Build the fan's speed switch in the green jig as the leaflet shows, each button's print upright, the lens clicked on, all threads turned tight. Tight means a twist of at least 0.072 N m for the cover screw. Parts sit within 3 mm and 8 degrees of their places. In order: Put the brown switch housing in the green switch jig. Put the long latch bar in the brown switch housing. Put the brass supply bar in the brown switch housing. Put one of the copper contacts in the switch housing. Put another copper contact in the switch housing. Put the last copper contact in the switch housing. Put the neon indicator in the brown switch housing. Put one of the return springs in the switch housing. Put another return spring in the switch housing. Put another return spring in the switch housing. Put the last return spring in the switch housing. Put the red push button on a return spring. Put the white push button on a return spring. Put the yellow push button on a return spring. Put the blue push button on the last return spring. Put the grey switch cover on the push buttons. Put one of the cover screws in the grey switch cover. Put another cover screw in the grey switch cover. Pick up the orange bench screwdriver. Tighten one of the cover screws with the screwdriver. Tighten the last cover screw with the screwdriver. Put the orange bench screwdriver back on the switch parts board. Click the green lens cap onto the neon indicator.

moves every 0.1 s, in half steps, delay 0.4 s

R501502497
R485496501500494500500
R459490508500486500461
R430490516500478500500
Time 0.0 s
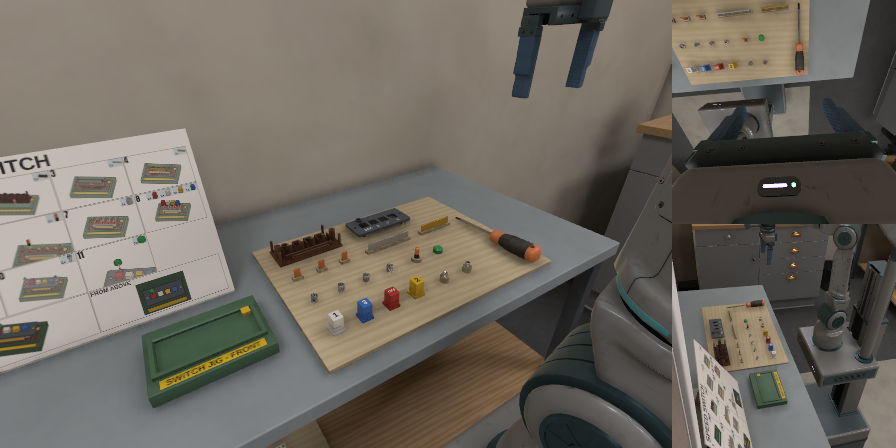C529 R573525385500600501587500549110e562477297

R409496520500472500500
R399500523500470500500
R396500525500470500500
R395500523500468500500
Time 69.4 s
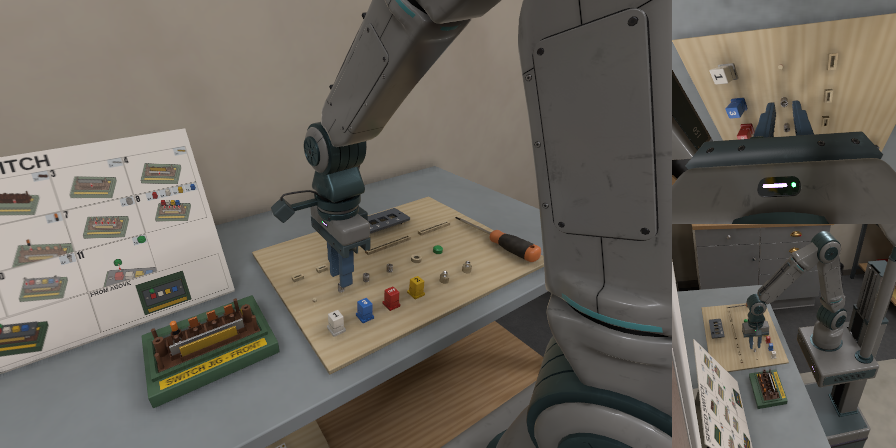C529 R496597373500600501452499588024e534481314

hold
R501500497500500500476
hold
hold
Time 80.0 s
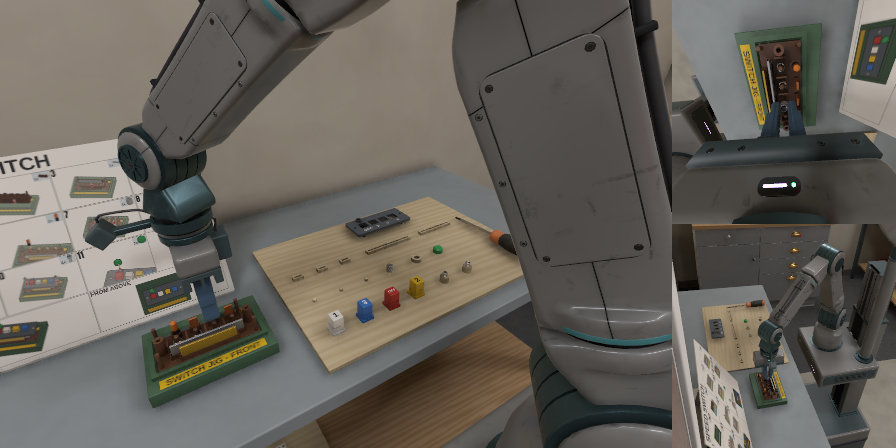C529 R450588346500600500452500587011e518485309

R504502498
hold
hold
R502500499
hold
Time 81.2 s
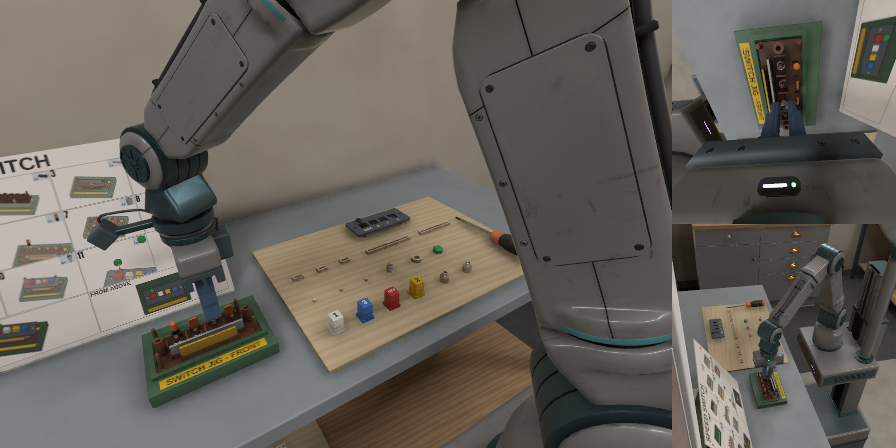C529 R450588346500600500451500587011e518485309

hold
hold
hold
R502500499500500500510
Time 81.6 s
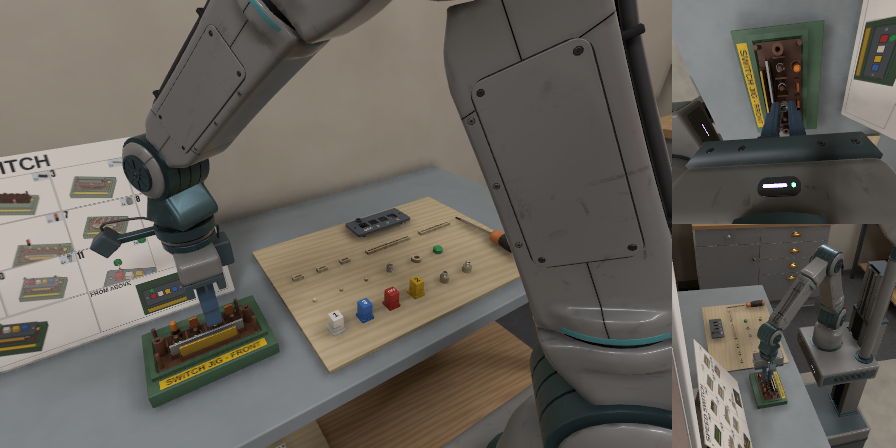C529 R450591346500600500451500587011e517486309

R502500499500500500505
hold
hold
hold
hold
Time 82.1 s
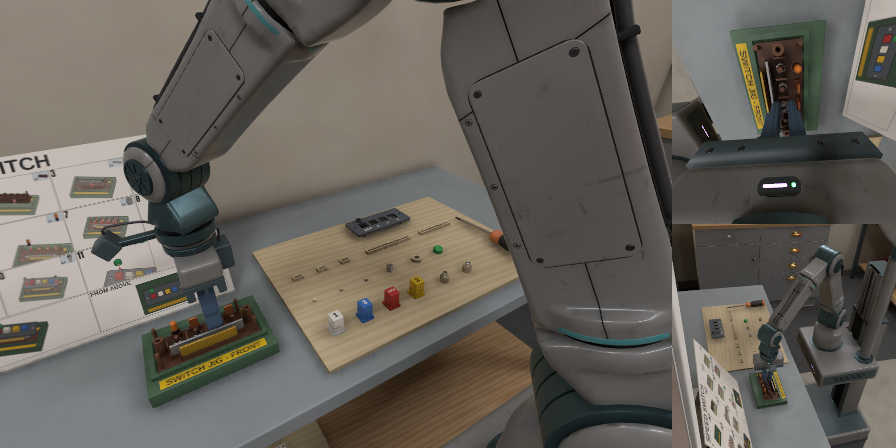C529 R450592346500600500451500587011e516486309

R501488497
R505476502
R532474515
R562480533501500502508
R582490545
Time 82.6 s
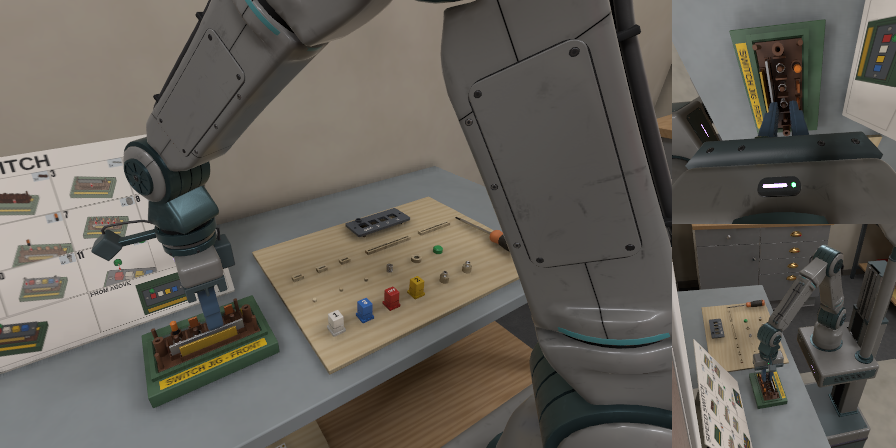C529 R450592346500600500451500587016e516486309

R591498550
R593500549
R594500551
R594502551
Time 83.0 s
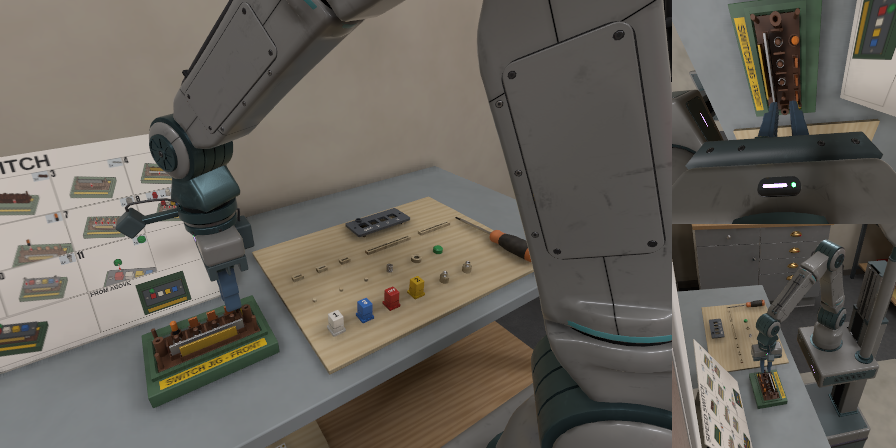C529 R456587350500600500451500587016e523483309

R592502552
R594500551
R594500551
R594502551
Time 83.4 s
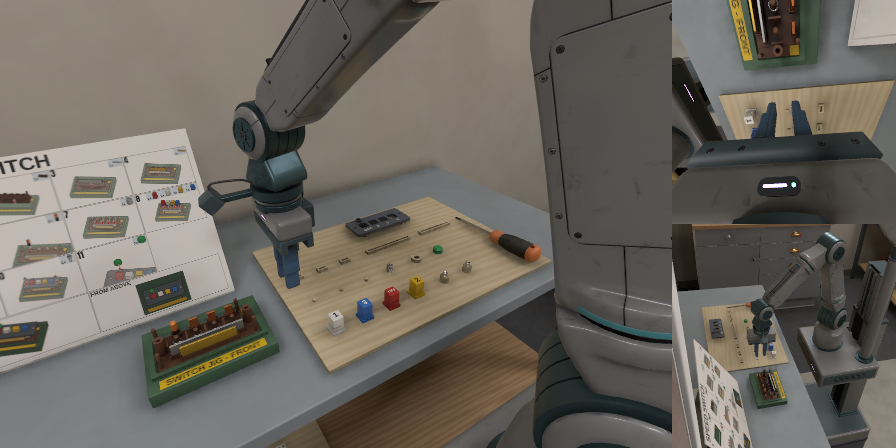C529 R478586363499600500451499587024e533480310

R591504550
R590516548
R583530543
R556542530
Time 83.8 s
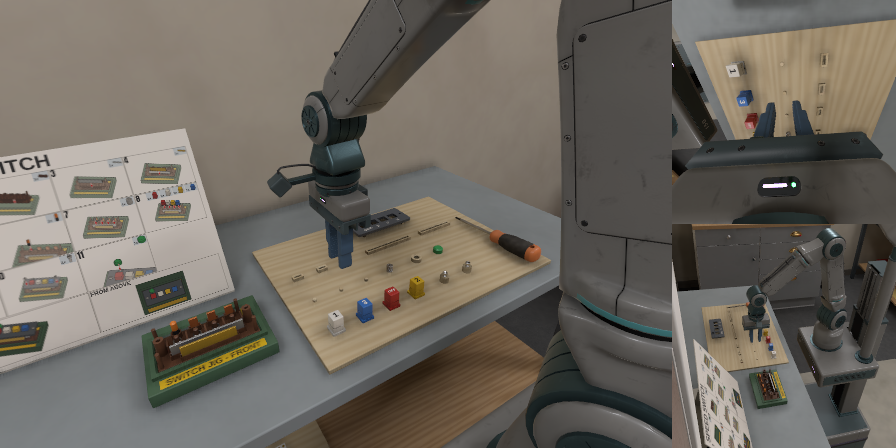C529 R498586374499600500451499587024e539479311

R531546516
R512532505e475510526
hold
R501502497
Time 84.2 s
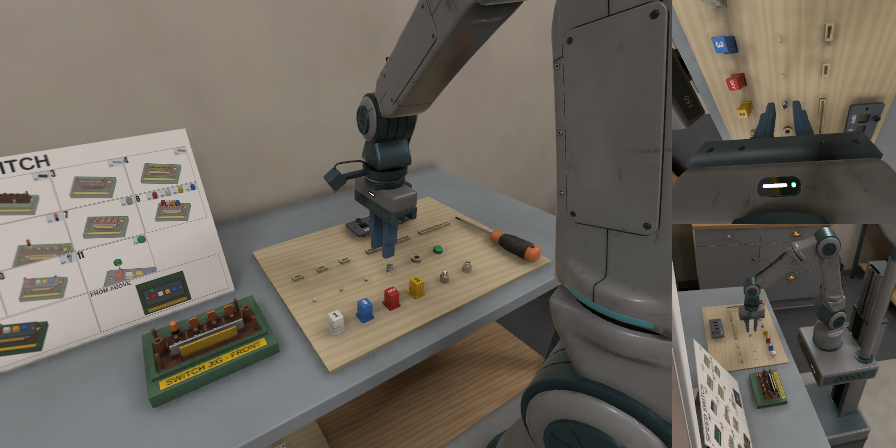C529 R517591385500600500451500587024e541480315

hold
hold
R501508497
R501516497
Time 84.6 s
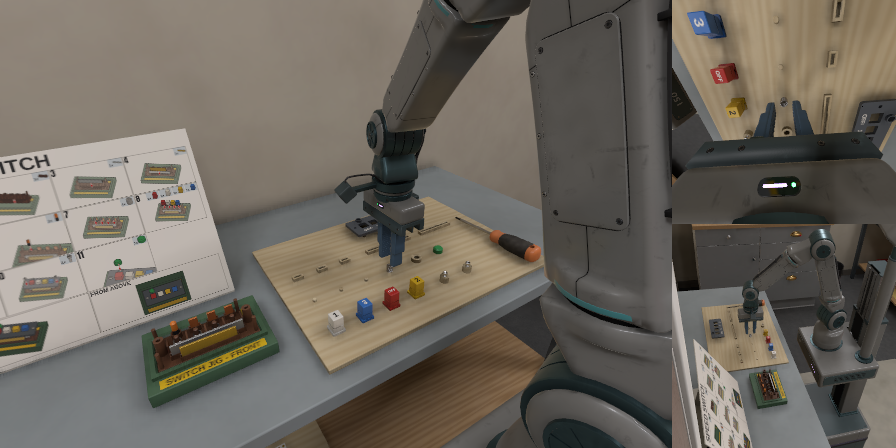C529 R519596386500600500451500587024e538481319

R500518500
R499516498501500502500
R501510497
hold
hold
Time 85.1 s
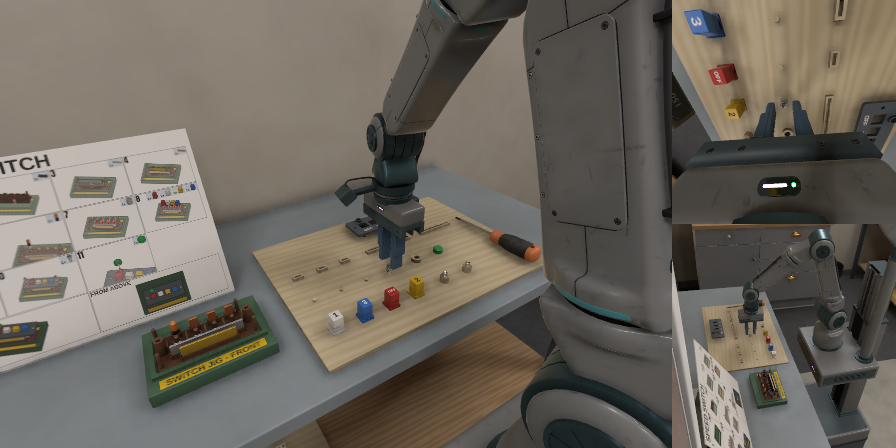C529 R519598386500600501451500587024e537482320

R501502497500500500476
hold
hold
hold
hold
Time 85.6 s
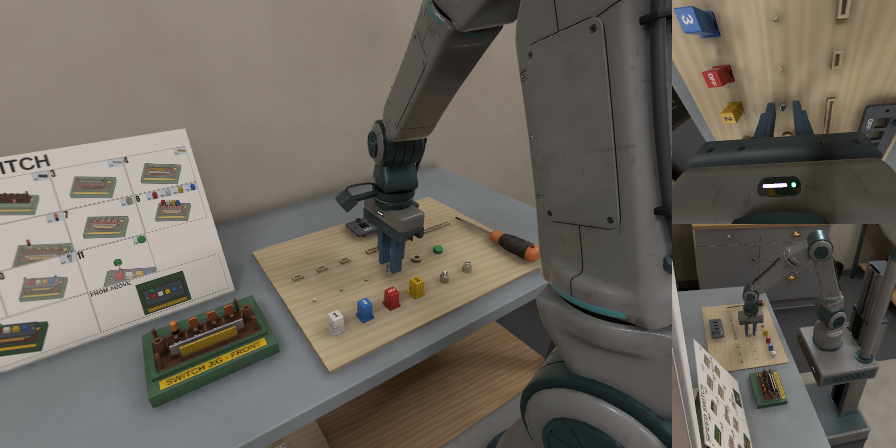C529 R519600386499600501451499587024e537482321

hold
hold
hold
R499500498
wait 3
R501490497
R499474498
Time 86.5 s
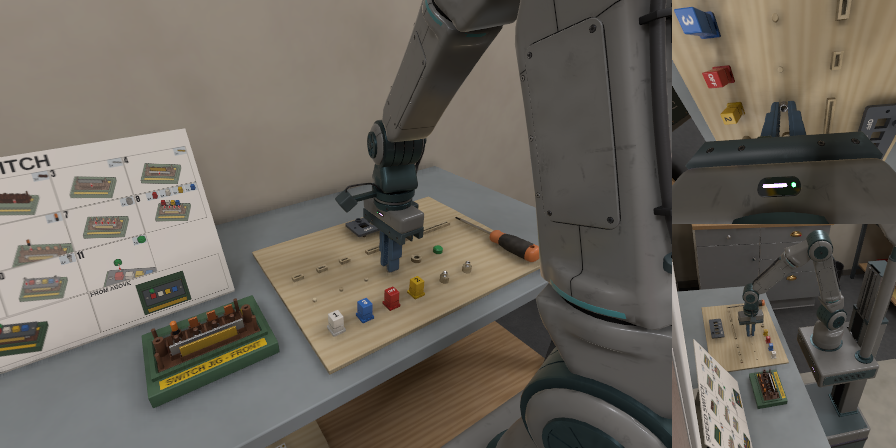C529 R519600386499600501451499587011e537482321

R493450495
R482432487
R458438472
R432458459
R417482453
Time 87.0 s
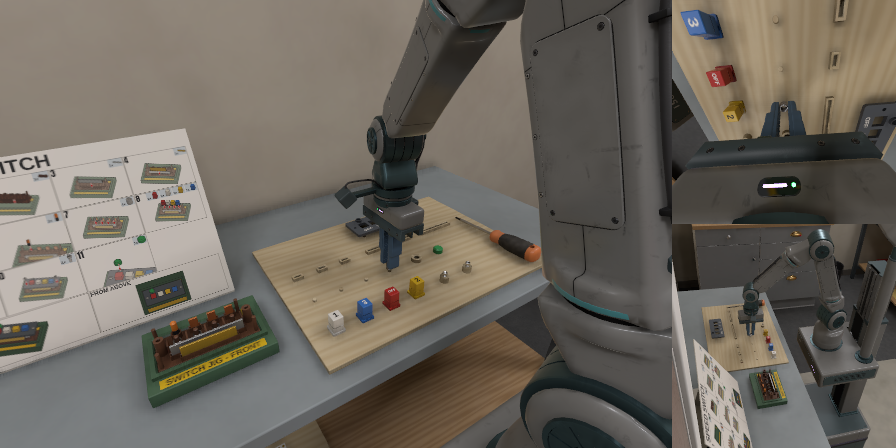C529 R519597386499600501451499587011e538481319

R413496448
R412500447
R412500447
R410502447
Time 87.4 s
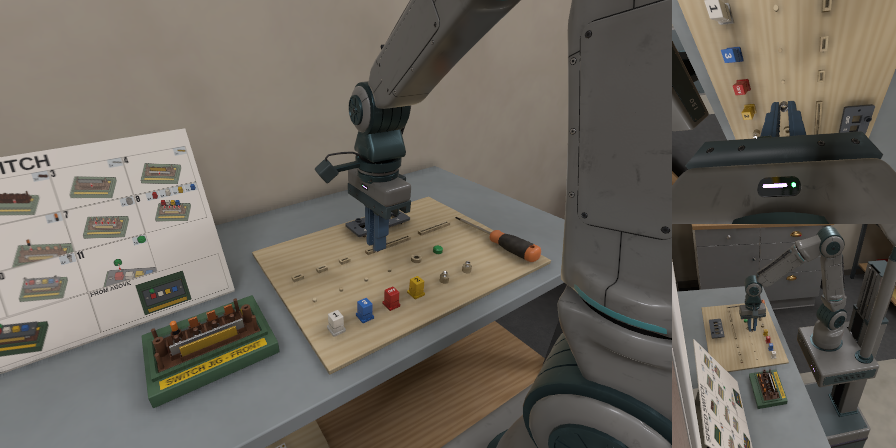C529 R509585381499600501451499587011e542479311

R410502447
R412500447
R413500448
R411504449
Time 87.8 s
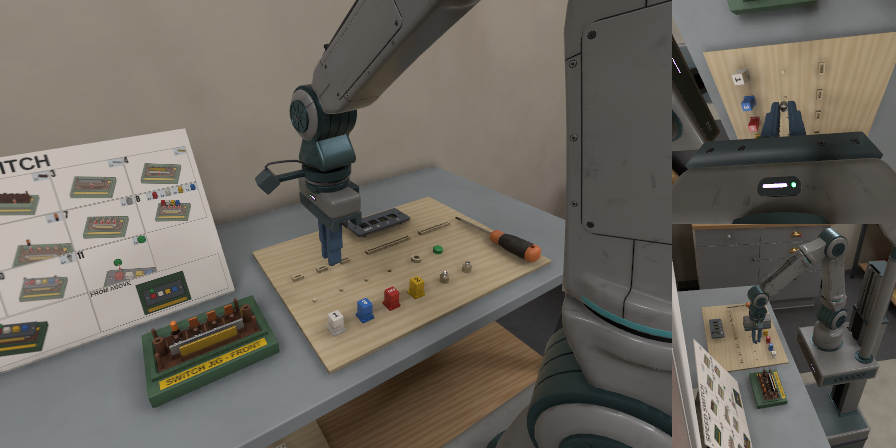C529 R490584370499600501451499587011e539479309

R415510449e443516503
R434518460e446516501
R456522471
R477516487
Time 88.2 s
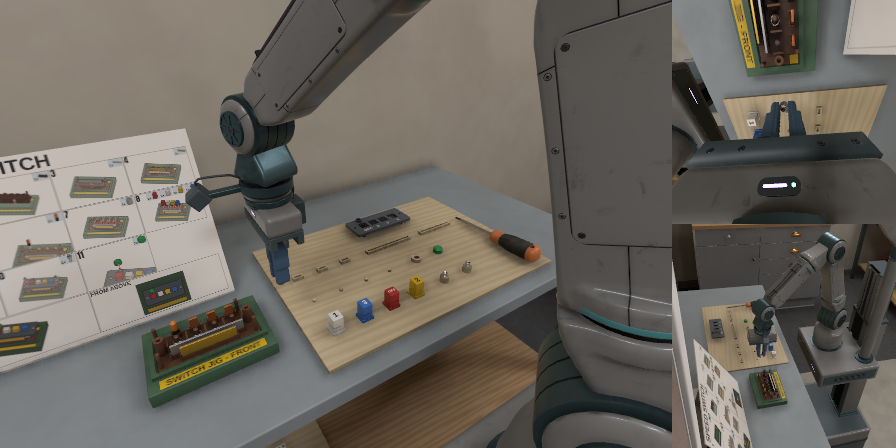C529 R471584358499600501452499587011e532480309

hold
hold
hold
hold
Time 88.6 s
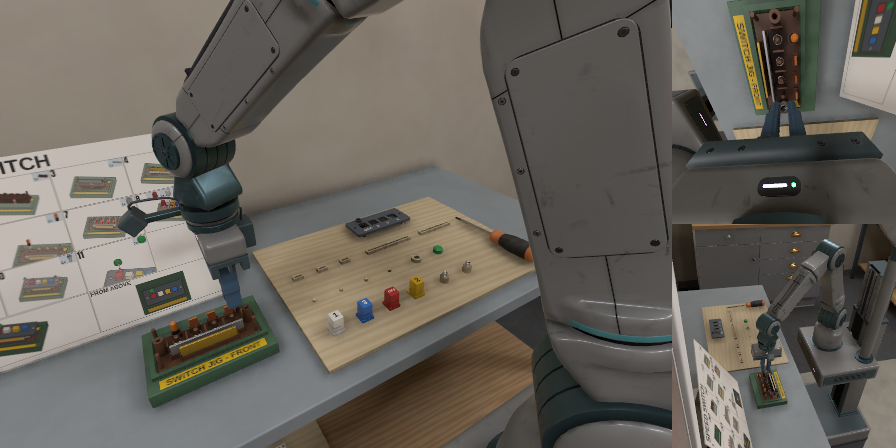C529 R456587350499600501451499587011e522483309

R504506498
R504510498
R504514498
R503514496
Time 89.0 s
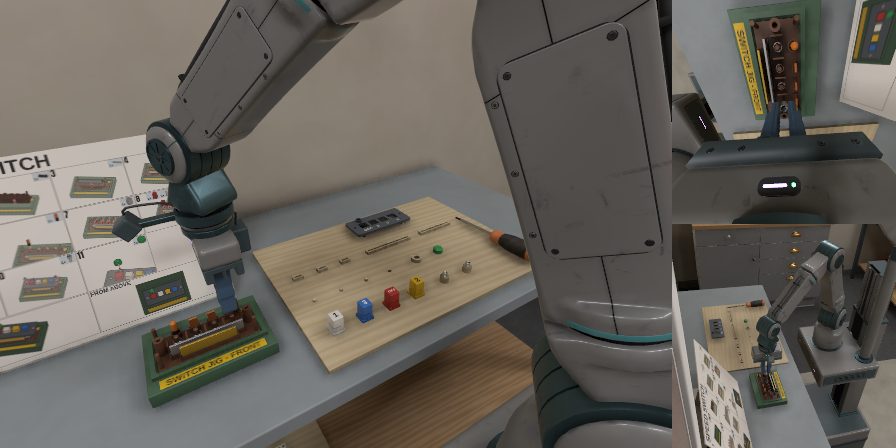C529 R455588349499600500451499587011e522483309

R501514497
R501514497
R502510499
hold
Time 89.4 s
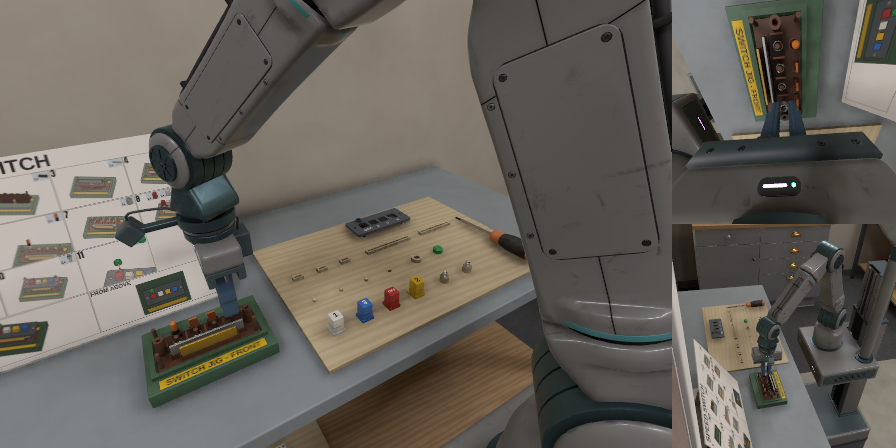C529 R455590349499600500451499587011e521484309

hold
hold
R501500497500500500510
R501500497500500500504
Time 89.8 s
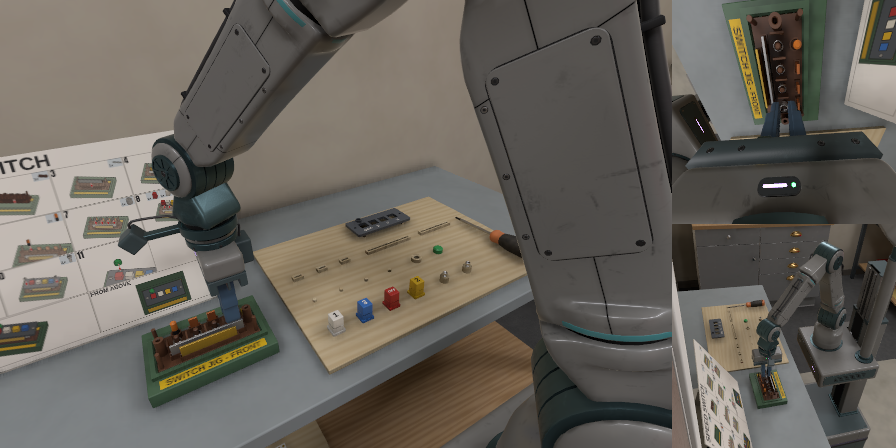C529 R455592349499600500451499587011e520484310

hold
hold
hold
hold
R502488499
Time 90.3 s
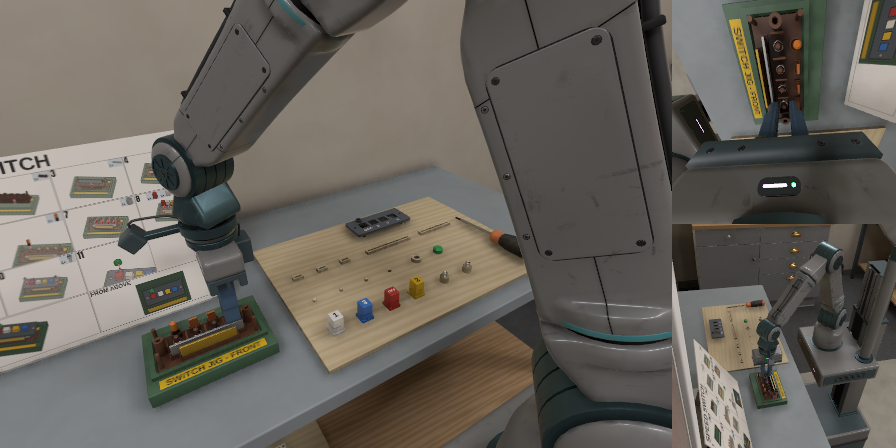C529 R455592349499600500451499587015e520484310

R507476501
R538474508
R573480514500500500515
R598490519
R608498521
R609500520
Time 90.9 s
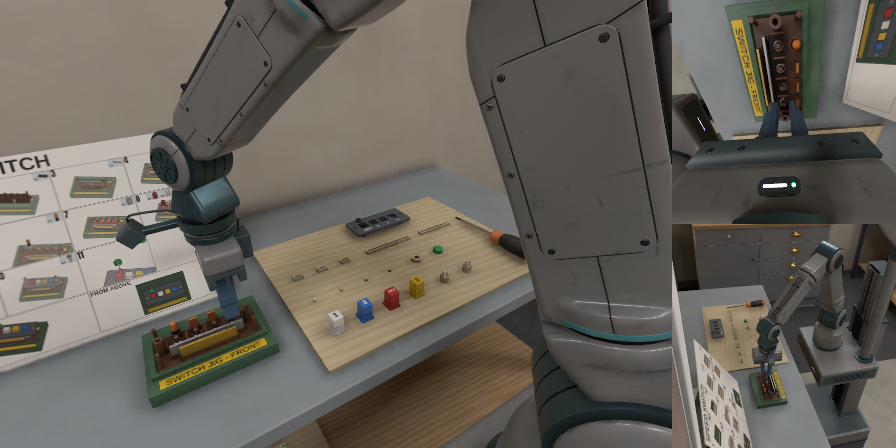C529 R456589349499600500451499587015e521484309

R610500522
R609500523
R609502523
R609506520
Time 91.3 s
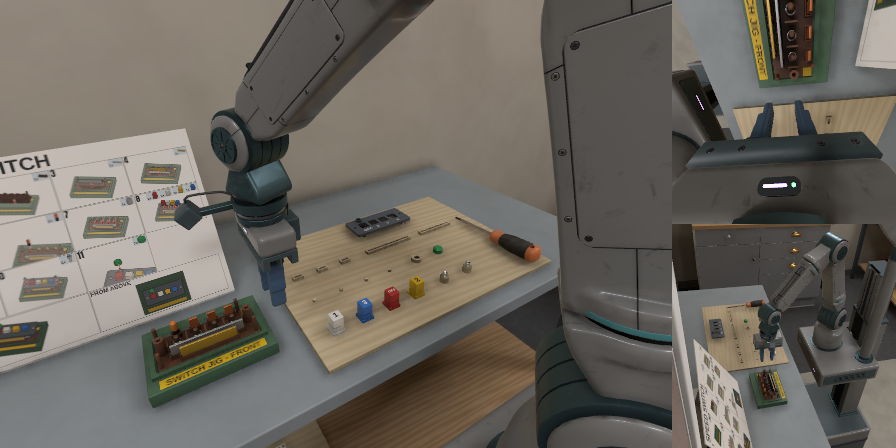C529 R474587354499600500451499587030e534479307

R604512518
R580524515
R553534511
R527526504
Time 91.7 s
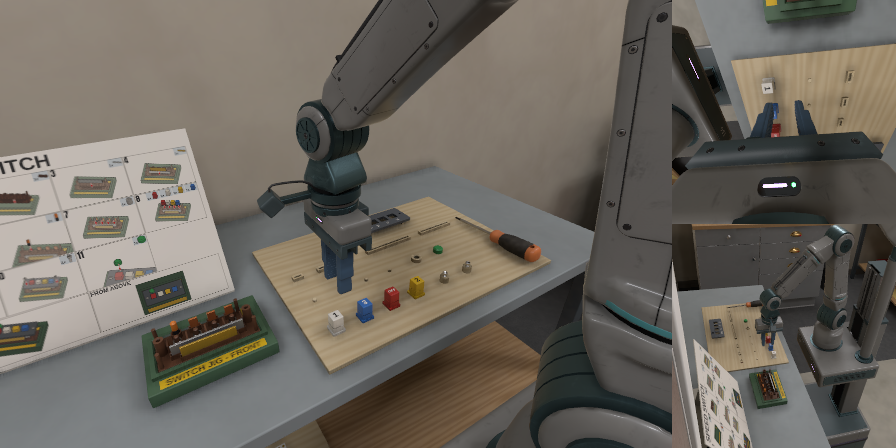C529 R498586359499600500451499587030e547477303

hold
hold
hold
R500508500
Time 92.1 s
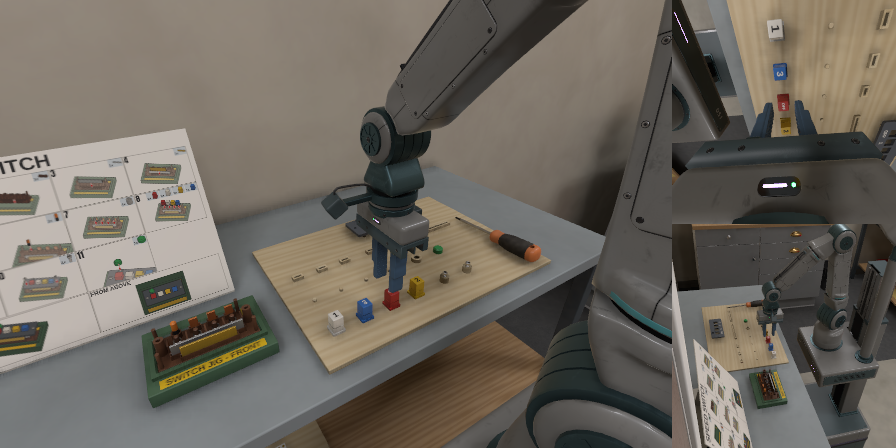C529 R515591363499600500451499587030e551477302

R502516499
R502524499
R501528497
R501520497
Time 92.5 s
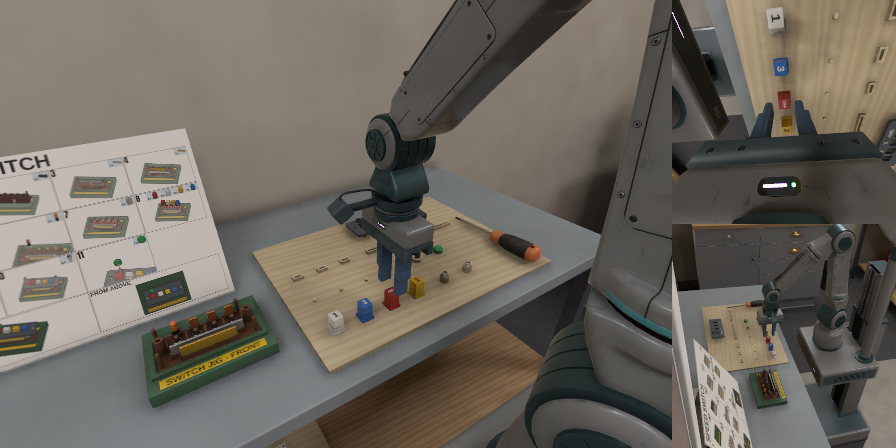C529 R516592363499600501451499587030e551477302

hold
hold
R502500499500500500470
hold
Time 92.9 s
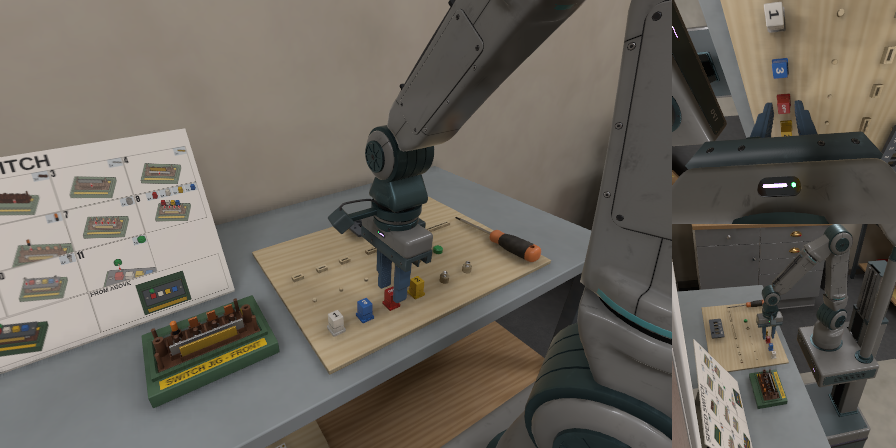C529 R517597363499600500451499587030e548477305

hold
hold
hold
hold
